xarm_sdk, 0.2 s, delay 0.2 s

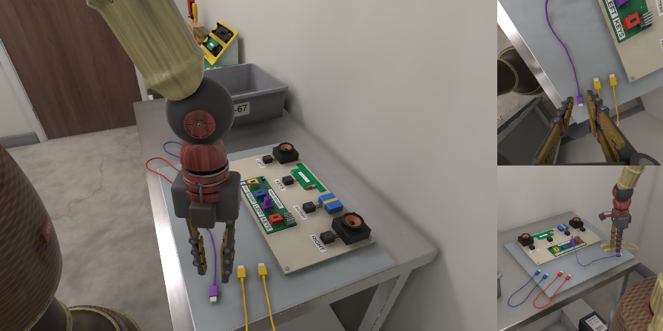R 498 -234 71, -3 -7 -100, 90 -43 0, 29. Camera 442 -543 507, 29 75 -59, 93 -36 0
arm.set_servo_cartesian([498.0, -234.2, 70.6, -179.9, 4.3, 64.5])
arm.set_gripper_position(185)

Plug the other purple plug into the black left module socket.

arm.set_servo_cartesian([496.5, -234.2, 65.0, -180.0, 4.7, 64.5])
